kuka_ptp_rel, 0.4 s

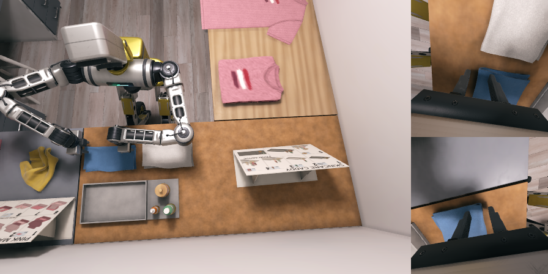R joints 118 56 -122 123 -81 75 -32, 363 -221 34, 0 0 -100, -100 -7 0, 40. L joints 88 18 -87 111 -91 93 6, 347 10 33, 0 0 -100, 100 7 0, 41. Torso joints 243. Base. Camera 577 383 1123, -25 1 -97, -2 100 1

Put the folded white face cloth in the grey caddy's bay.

R: PTP_REL {A1 2.71, A2 -10.64, A3 4.23, A4 -0.50, A5 6.68, A6 -0.40, A7 8.46}
L: PTP_REL {A1 2.42, A2 11.43, A3 3.81, A4 8.14, A5 4.41, A6 3.00, A7 -2.97}
